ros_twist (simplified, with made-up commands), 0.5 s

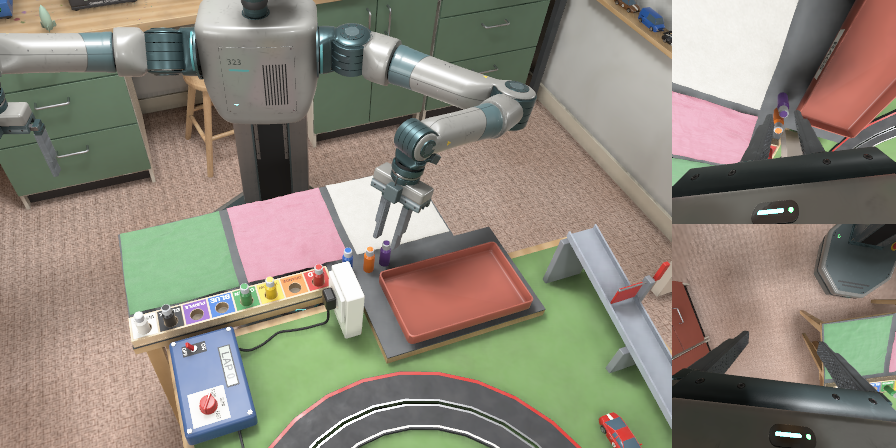R 449 -501 233, 0 0 -100, 0 100 0, 128. L 550 300 96, 19 -17 -97, 68 73 0, 38. Camera 1424 136 1130, -66 4 -75, 4 100 1

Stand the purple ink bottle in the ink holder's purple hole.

right_twist: {linear: {x: 0.000, y: 0.000, z: 0.000}, angular: {x: 0.00, y: 0.00, z: 0.00}}
right_gripper: {position: 0.128}
left_twist: {linear: {x: 0.000, y: 0.001, z: -0.025}, angular: {x: 0.00, y: 0.01, z: 0.00}}
left_gripper: {position: 0.038}
